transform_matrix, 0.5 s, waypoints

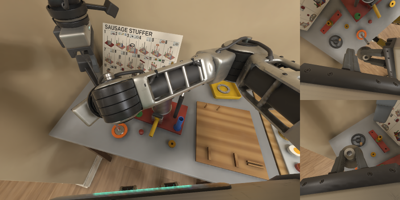R 332 154 237, 50 56 -66, 75 -66 0, 27. L 408 136 302, 0 0 -100, -98 -20 0, 0. Base. Head -4 54. Camera 114 -5 528, 59 -4 -81, -7 -100 0
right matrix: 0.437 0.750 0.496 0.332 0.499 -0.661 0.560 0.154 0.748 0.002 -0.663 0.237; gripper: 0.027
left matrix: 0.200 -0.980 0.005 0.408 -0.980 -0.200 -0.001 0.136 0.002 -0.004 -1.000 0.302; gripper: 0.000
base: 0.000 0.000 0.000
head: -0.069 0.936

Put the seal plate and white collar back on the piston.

right matrix: 0.418 0.774 0.475 0.330 0.514 -0.633 0.579 0.116 0.749 0.003 -0.663 0.219; gripper: 0.001
left matrix: 0.200 -0.980 0.005 0.408 -0.980 -0.200 0.000 0.135 0.001 -0.005 -1.000 0.302
